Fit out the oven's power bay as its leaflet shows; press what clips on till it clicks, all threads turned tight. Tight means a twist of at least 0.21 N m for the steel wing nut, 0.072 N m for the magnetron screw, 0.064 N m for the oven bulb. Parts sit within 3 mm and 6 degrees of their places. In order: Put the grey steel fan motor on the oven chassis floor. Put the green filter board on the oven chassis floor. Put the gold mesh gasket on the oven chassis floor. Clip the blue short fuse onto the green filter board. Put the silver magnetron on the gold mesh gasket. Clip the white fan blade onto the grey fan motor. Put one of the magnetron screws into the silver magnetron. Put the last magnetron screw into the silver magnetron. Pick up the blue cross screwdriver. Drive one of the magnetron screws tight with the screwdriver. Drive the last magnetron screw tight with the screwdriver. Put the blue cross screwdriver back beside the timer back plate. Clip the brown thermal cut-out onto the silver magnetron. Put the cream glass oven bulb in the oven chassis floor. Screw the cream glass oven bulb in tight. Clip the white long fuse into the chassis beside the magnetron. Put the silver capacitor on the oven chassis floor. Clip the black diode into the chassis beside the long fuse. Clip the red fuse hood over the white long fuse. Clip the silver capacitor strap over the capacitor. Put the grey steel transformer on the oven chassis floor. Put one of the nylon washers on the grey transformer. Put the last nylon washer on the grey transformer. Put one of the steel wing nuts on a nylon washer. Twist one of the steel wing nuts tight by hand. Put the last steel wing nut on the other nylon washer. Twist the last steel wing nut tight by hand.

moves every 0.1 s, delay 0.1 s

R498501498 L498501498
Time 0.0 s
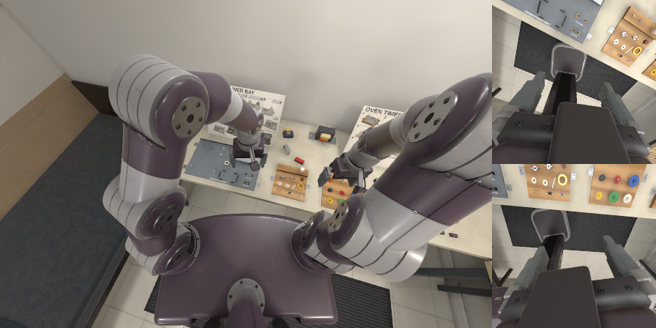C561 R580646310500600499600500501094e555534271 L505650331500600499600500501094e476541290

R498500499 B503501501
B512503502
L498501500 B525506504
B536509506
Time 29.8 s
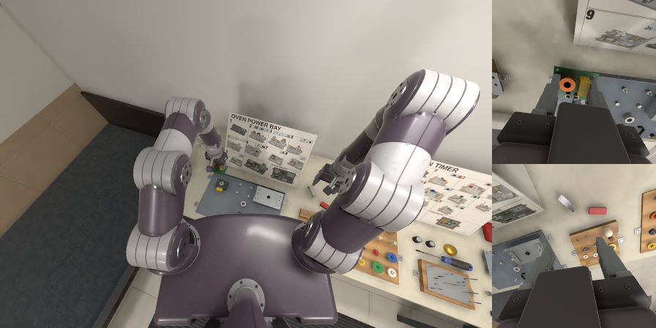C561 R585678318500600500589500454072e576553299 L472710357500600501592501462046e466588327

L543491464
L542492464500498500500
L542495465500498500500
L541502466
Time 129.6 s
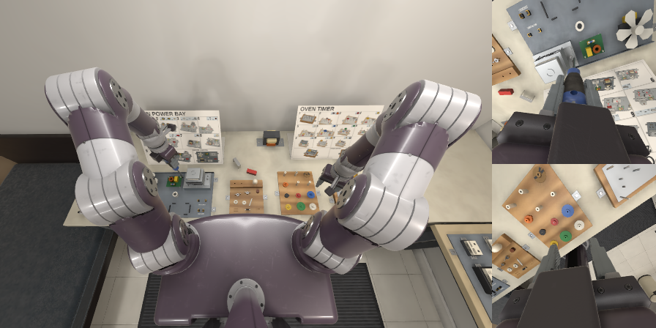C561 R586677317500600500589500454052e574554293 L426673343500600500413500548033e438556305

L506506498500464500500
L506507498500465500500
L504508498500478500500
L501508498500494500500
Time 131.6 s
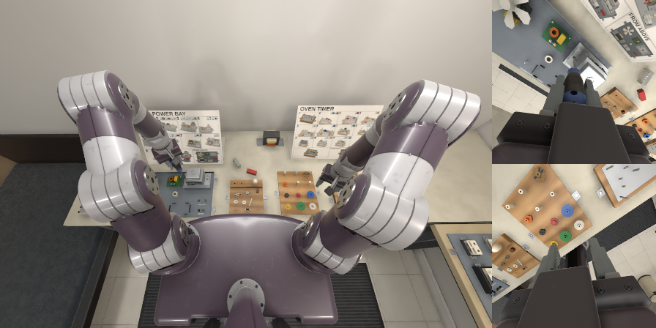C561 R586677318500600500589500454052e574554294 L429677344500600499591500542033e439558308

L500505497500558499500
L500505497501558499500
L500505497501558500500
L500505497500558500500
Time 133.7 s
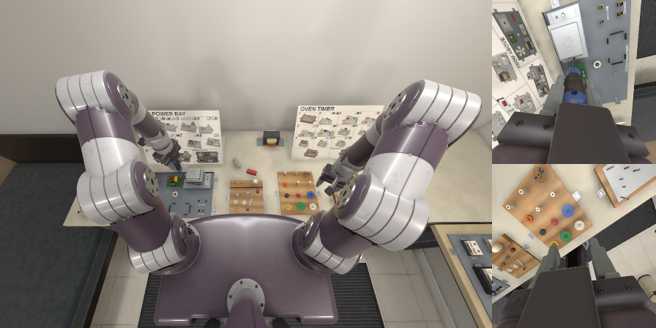C561 R586677317500600500589500454052e574554293 L429676343500600499462499407033e440557306

L501500498500449500500
L500500500500444500500
L500501500500443500500
Re500506509 L500501499500443500500e499507514
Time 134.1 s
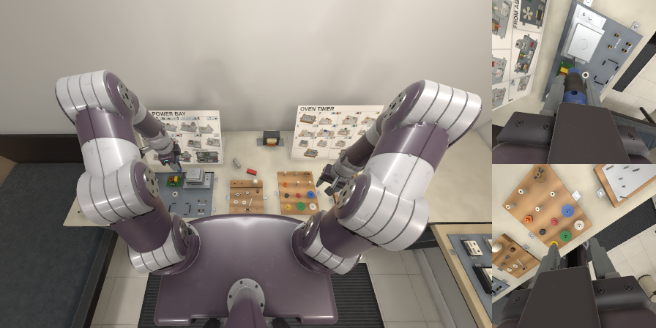C561 R586677317500600500589500454052e574554294 L429676344500600499532499405033e440557306

L500500499500443500500
L499500498500443500500
L499501499500443500500
L499500499500443500500
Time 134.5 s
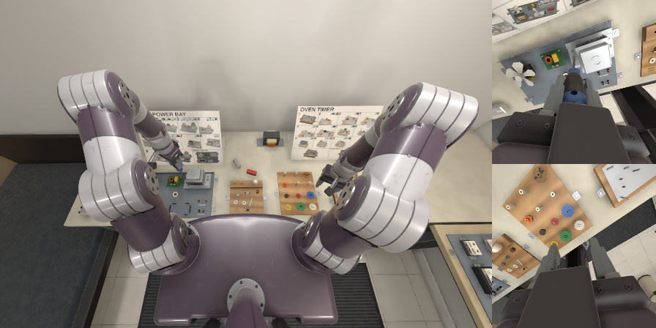C561 R586678317500600500589500454052e574555293 L429677344500600499593500462033e440558307

L500500498500443500500
L500501498501443500500
L499501498501443500500
L499500498500443500500
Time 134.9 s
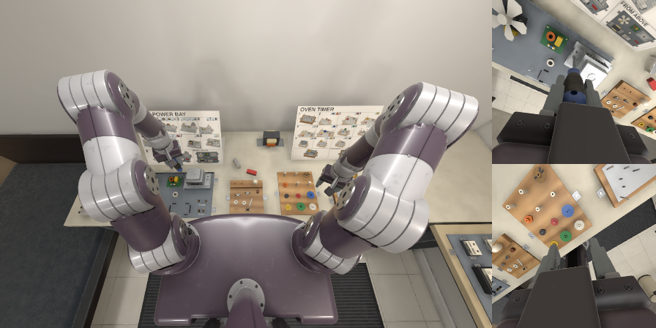C561 R586678317500600500589500454052e574555293 L429677344500600499589500546033e440558307

L499500498500443500500
L499501498500443500500
L499500498500443500500
L500500497500444500500
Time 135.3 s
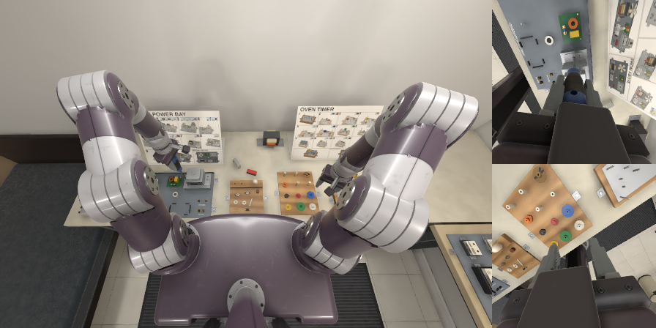C561 R586678317500600500589500454052e574555293 L428677344500600499523501597033e439558307

L500500497501443500500
L500501497501443501500
L500501497500445500500
L500500498500454500500
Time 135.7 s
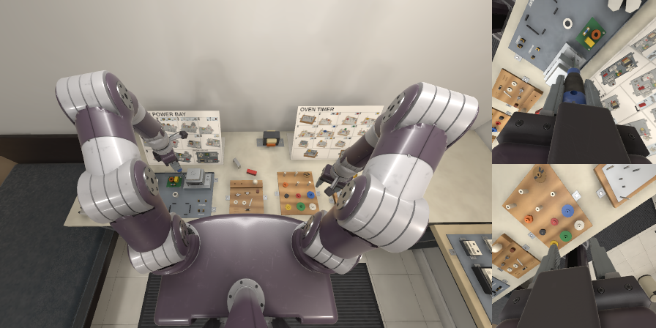C561 R586678317500600500589500454052e574555293 L428677343500600500441500581033e439558307

L500501498500465500500
L500503498500481500500
L500505498500496500500
L500505499500512500500
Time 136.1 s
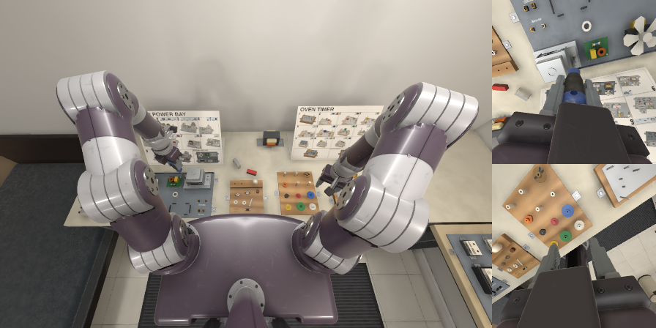C561 R586678317500600500589500454052e574555293 L428678343500600499409501541033e439558307

L500504499501527500500
L499504499501542500500
L499504500500552499500
L499504500500557499500
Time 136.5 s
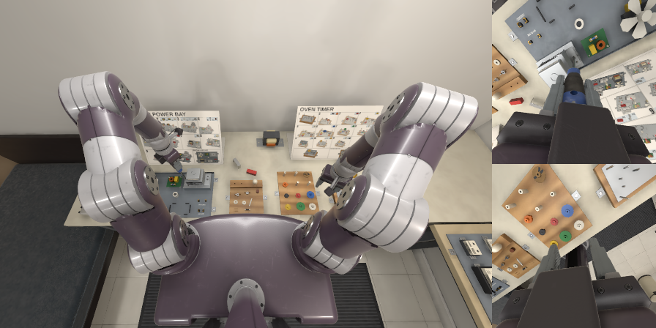C561 R586678318500600500589500454052e573555294 L428678344500600499429501571033e439559308

L500504499501558500500
L501504499501558500500
L500504499501558500500
L500505499501558499500
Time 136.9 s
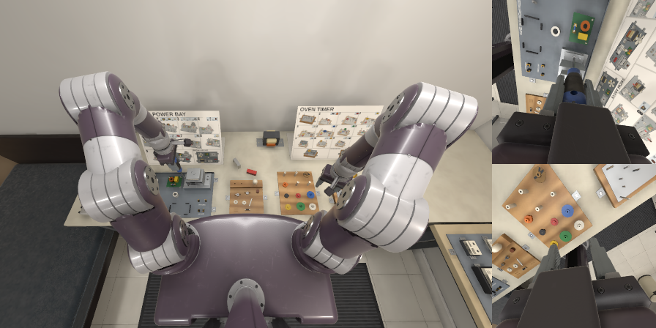C561 R586678318500600500589500454052e574555294 L428678344500600499506501600033e439559308

L500505499500558499500
L501505499500558499500
L501505499501558499500
L501505498501558499500
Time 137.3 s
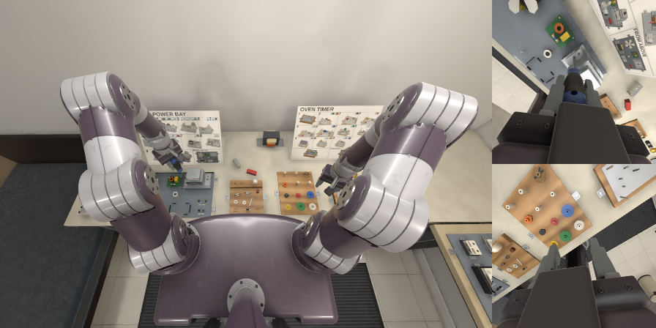C561 R586678318500600500589500454052e574555294 L429678344500600499580501560033e439559308

L501505498501558499500
L501505498500558499500
L501505498500558499500
L501505497501558499500
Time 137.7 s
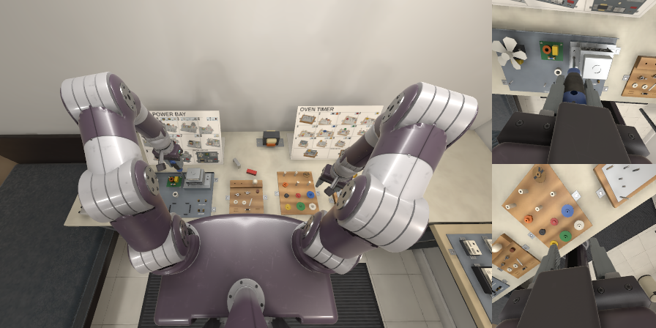C561 R586678318500600500589500454052e574555294 L429678344500600499598500479033e439559308

L500505497501558499500
L500505497500558499500
L500505498500558500500
L500505497500559500500
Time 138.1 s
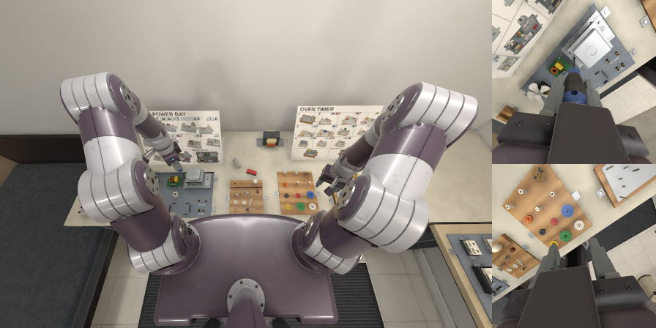C561 R586678318500600500589500454052e574555294 L429678344500600499548499412033e439559308

L499505497501557499500
L499505497501547499500
L499505498500535500500
L499505498500520500500
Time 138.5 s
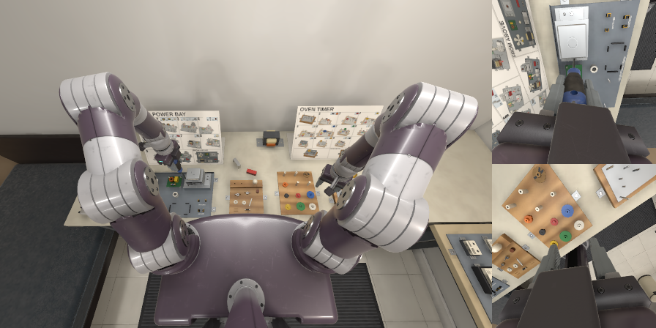C561 R586678318500600500589500454052e574555294 L429678344500600499471499404033e439559308

hold
L499505498501502500500
hold
hold
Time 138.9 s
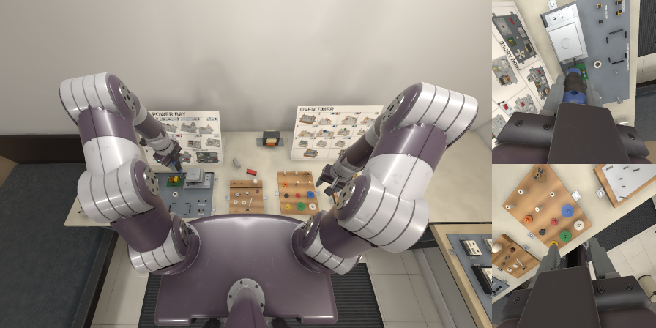C561 R586678318500600500589500454052e573555294 L429678344500600499454499411033e439559308

L500501498
L500498498501498500500
L500497499500487500500
L500497499500474500500
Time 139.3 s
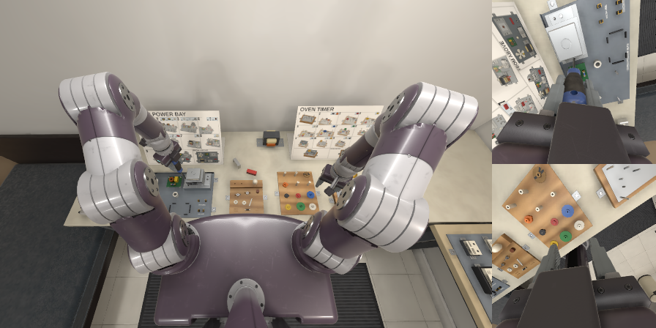C561 R586678317500600500589500454052e574555293 L429678343500600499455499411033e440558307

L500499498500459500500
L500500498500448500500
L500501499500444500500
L500501499500444500500
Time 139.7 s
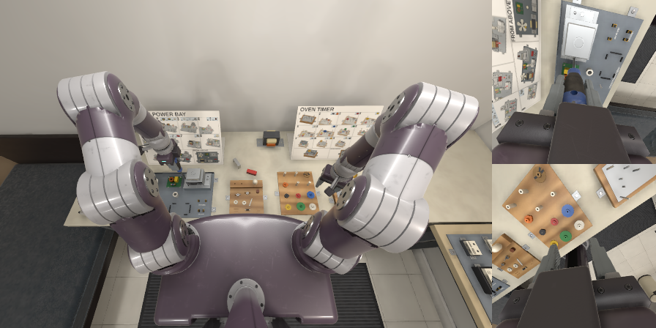C561 R586678317500600500589500454052e574555293 L429677343500600499511499401033e440558307

L500500499500444500500
L500500499500443500500
L500500499500443500500
L500501499500443500500
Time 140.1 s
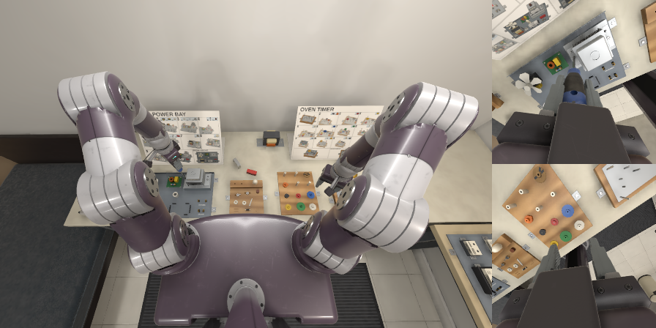C561 R586678317500600500589500454052e574555293 L429677344500600499582499443033e440558307

L500501499500443500500
L499501498500443500500
L499500498500443500500
L499500498500443500500
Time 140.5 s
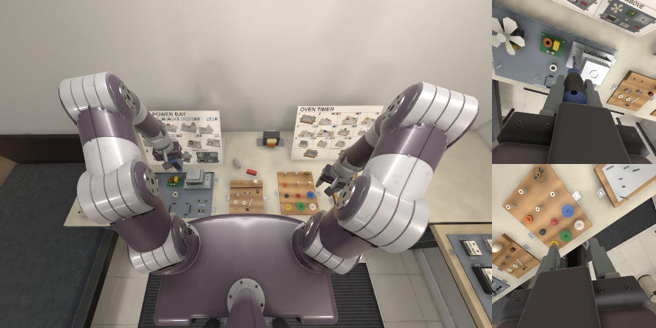C561 R586678317500600500589500454052e574555293 L429677344500600499597500525033e440559307

L499500498500443500500
L499500498501443500500
L499500498501443500500
L499501498500443500500
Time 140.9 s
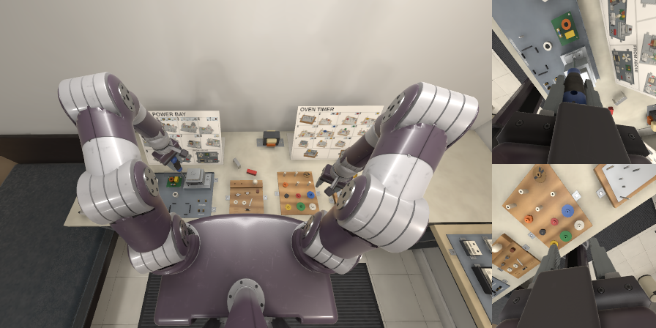C561 R586678317500600500589500454052e574555293 L429677344500600499544500590033e439559307

L500501497500443500500
L500500497500443500500
L500500497500443500500
L500500498500445500500
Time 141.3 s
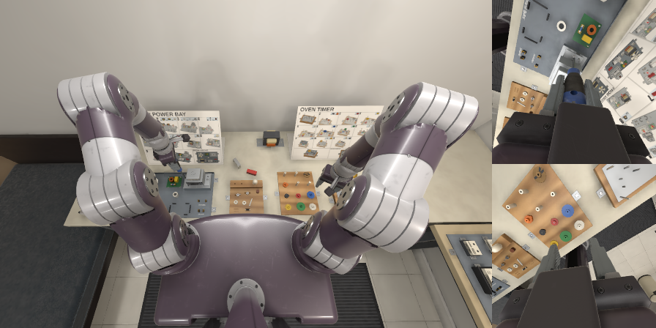C561 R586678317500600500589500454052e574555293 L428677344501600499460501592033e439559306

L500501498500454500500
L500501498500466501500
L500503498500481501500
L500505498501496500500
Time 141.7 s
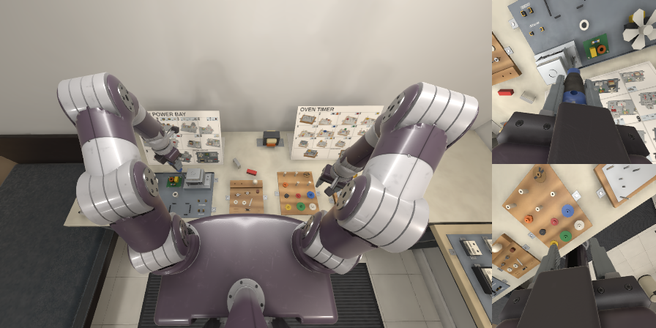C561 R586678317500600500589500454052e574555293 L428678343500600499409501542033e439559307

L500505499501512500500
L499504499501527500500
R500501499 L499504500501542500500
L499504500500552500500
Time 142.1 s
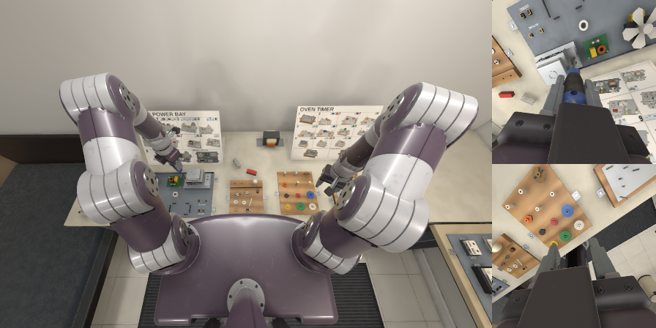C561 R586678318500600500589500454052e574555294 L428678344500600499418501557033e439559308

L500504500500557500500
L500504499501558499500
L500504499501558499500
L500504499501558499500
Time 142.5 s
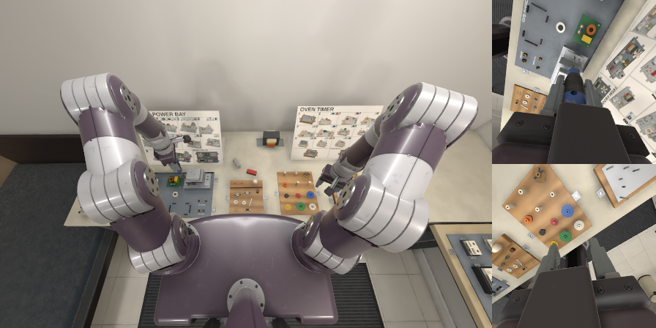C561 R586678318500600500589500454052e574555294 L428678344500600499485501599033e439559308

L500504500501558499500
L501504500500558499500
L501504499501559500500
L501504498501558499500
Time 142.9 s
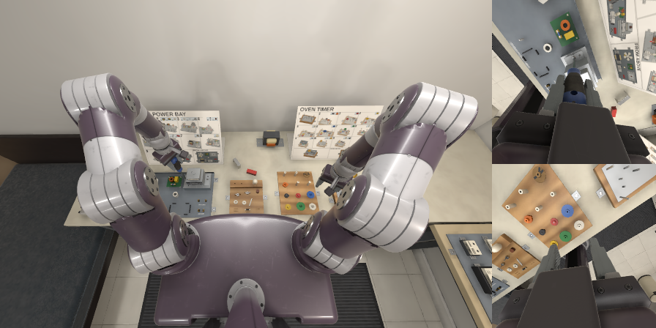C561 R586678318500600500589500454052e574555294 L429678344500600498573501568033e439559308

L501504498501558499500
L501504498500558499500
L501504498500558499500
L500504498500558499500
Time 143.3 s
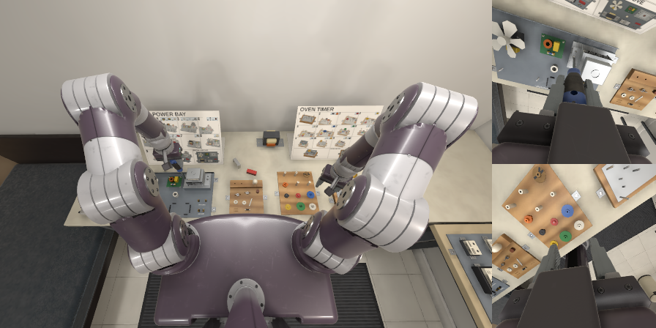C561 R586678318500600500589500454052e574555294 L429678344500600499600500500033e440559308

L500504497501558499500
L500504497501558499500
L500505497500558500500
L500505498500559500500
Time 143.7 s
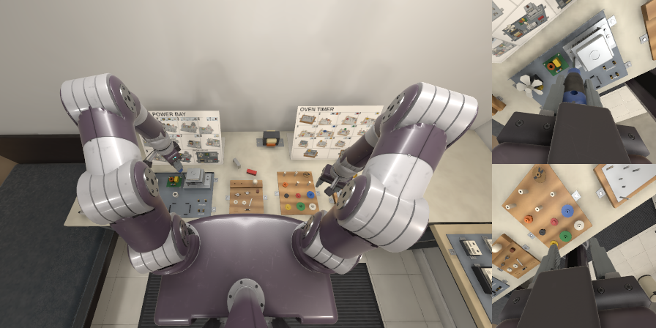C561 R586678318500600500589500454052e574555294 L429678344500600499565499424033e439559307

L500505497501559500500
L499505497501556500500
L499505498501547500500
L499505498500535500500
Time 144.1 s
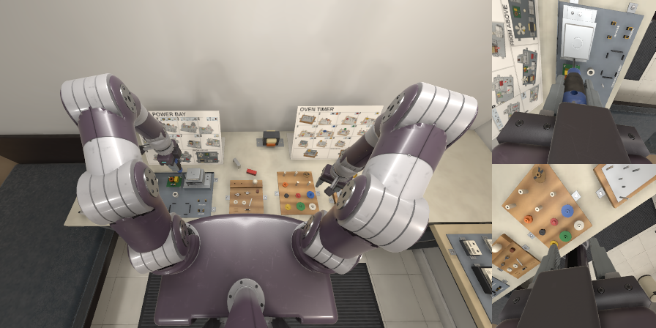C561 R586678318500600500589500454052e574555294 L429678344500600499486499401033e439559307

L499505499500520500500
L499505498501508500500
hold
hold
